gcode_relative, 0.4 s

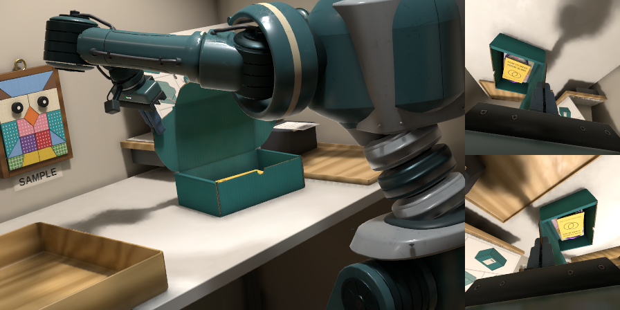R 606 -107 965, 9 47 -88, -100 6 -8, 2. L 554 215 975, 23 -43 -87, 94 35 7, 2. Base. Camera -954 792 1273, 87 -43 -23, -47 -88 -12

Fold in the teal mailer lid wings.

T1 G91 G1 X-13.7 Y4.0 Z0.1 A1.0 B0.2 C-16.6 S0.0
T2 G91 G1 X-11.2 Y-5.5 Z-0.9 A-1.0 B-0.1 C15.4 S0.0
